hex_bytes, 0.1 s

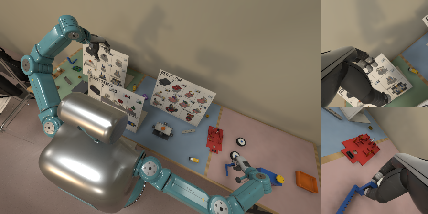R 542 875 121, 0 100 0, 16 0 99, 3, tips 15 32 124, 16 57 126, 7 44 67. L -280 526 639, 0 100 0, -38 0 -92, 69, tips 15 -5 124, 24 -88 126, 6 -88 125. Base. Camera 949, 8 86 51, 100 -9 0

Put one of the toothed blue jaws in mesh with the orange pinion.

83E82A72D800800794FFF80080080080080080080180E7F080080080080080080048A800800800800800800800800800800800800
